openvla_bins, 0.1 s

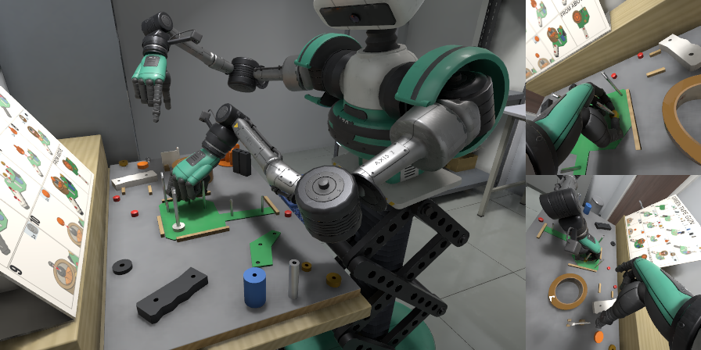R -255 -161 867, 0 90 43, 0 43 -90, 72, tips 15 -12 123, 16 106 124, 6 44 75, -10 40 66, -21 39 60. L -178 61 817, -10 86 50, 81 -22 55, 6, tips 18 -29 106, 18 -57 108, 6 -44 67, -10 -42 59, -21 -41 53. Base. Camera 440, -1 -90 -43

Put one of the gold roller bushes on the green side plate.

128 128 128 128 128 128 191 128 128 128 128 128 128 128 128 128 128 128 128 128 128 128 129 128 128 128 128 128 13 128 128 128 128 128 128 128 128 128 128 128 128 128 128 128 128 128 128
